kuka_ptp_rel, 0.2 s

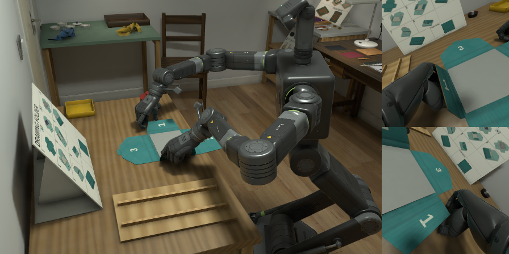R joints 87 22 -86 72 87 -50 -6, 608 -5 3, 1 3 -100, 57 82 3, 18, tips 17 24 106, 17 69 107, 6 44 74, -10 40 66, -22 39 60. L joints 90 64 -95 132 41 -73 107, 455 216 12, 13 -28 -95, -91 -42 0, 17, tips 17 -25 106, 17 -70 108, 6 -44 74, -10 -40 66, -22 -39 60. Torso joints 231. Base. Camera 294 1321 783, 9 -86 -50, -99 -11 2

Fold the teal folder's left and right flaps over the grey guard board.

R: PTP_REL {A1 -0.41, A2 -0.61, A3 3.26, A4 -2.15, A5 5.55, A6 -2.46, A7 -2.26}
R: GRIP(17.4)
L: PTP_REL {A1 -0.18, A2 -0.53, A3 0.00, A4 -0.16, A5 -0.22, A6 -0.22, A7 0.33}
